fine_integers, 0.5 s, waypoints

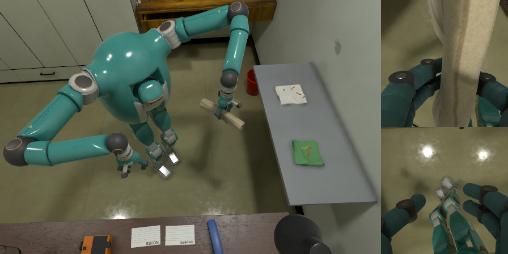R 358 -277 980, -1 0 -100, -64 -77 0, 44, tips 0 -31 146, 12 30 147, -12 30 147. L 418 219 954, 0 -1 -100, 6 -100 1, 18, tips 0 34 145, 12 -1 147, -12 -2 146. Base. Camera 792 -305 1840, -41 33 -85, 68 73 -5
35791,-27667,98025,29497,-10750,-117,4444,0,-3145,14550,1151,3008,14679,-1152,3011,14688,41755,21917,95396,31277,946,20,1796,0,3389,14475,1152,-60,14690,-1151,-174,14645,0,0,0

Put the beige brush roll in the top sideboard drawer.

35781,-27630,98023,29481,-10741,-123,4483,0,-3188,14553,1151,3019,14672,-1152,3026,14683,41764,21985,95410,31257,944,55,320,0,2440,14351,1152,769,14285,-1151,619,14233,-4260,-2747,-3092
